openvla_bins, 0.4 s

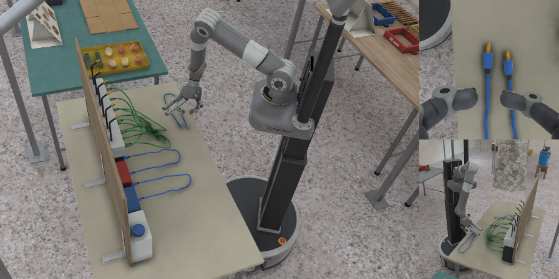R -124 -146 2292, -22 84 49, -91 1 -42, 26, tips 0 -26 158, 30 124 157, 0 23 160, -30 123 159. Base. Camera 2454, 9 -68 -73

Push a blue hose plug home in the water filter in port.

127 134 129 130 124 119 43 128 128 128 128 128 128 128 128 128 128 128 128 128 128 128
